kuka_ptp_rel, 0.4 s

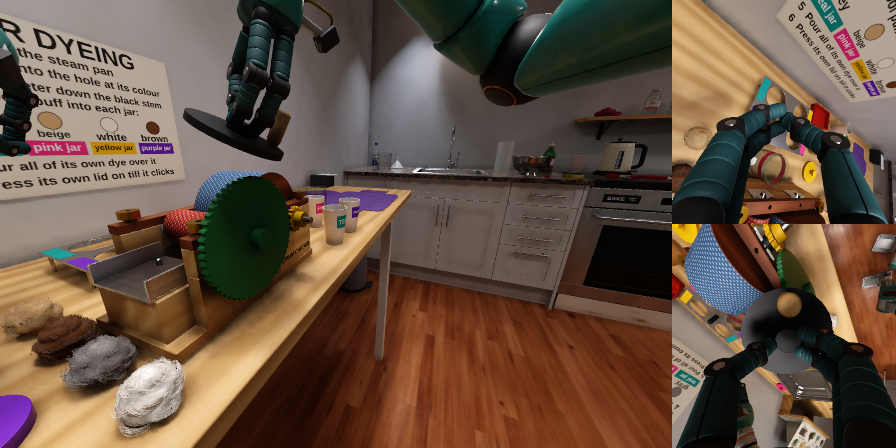R joints 72 67 -28 113 -89 99 67, 460 -206 1120, 30 24 -92, -95 16 -27, 19, tips 0 -16 145, 12 22 146, -12 19 145. L joints 98 26 -66 68 -133 73 26, 694 -12 1098, 75 -3 -66, 50 -62 60, 0, tips 0 4 145, 12 -5 146, -12 -4 147. Torso joints 482. Base. Head -46 17. Camera 173 -68 1083, 67 -69 -30, -72 -70 0

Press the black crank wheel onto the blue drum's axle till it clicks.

R: PTP_REL {A1 -0.03, A2 -0.02, A3 -0.02, A4 0.09, A5 -0.02, A6 -0.02, A7 0.08}
R: GRIP(4.6)
L: PTP_REL {A1 -0.01, A2 0.00, A3 0.00, A4 -0.06, A5 0.01, A6 -0.04, A7 -0.04}
SET_base({forward -6.0, left -27.2, turn_left -11.71})
